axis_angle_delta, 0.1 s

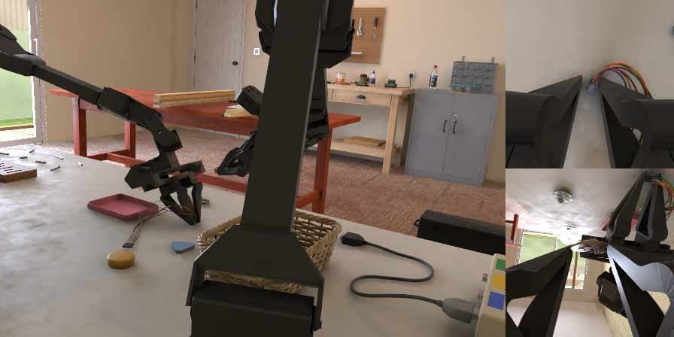R 459 -85 110, -13 85 -51, -96 -23 -15, 34. L 392 -64 12, 7 -49 -87, -99 -15 0, 15. Camera -191 -655 317, 77 59 -23, 62 -78 6

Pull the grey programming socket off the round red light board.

right gripper: 2.4
left position: -0.2 0.5 0.1; rotation: 0.47 0.87 -0.18 0.7
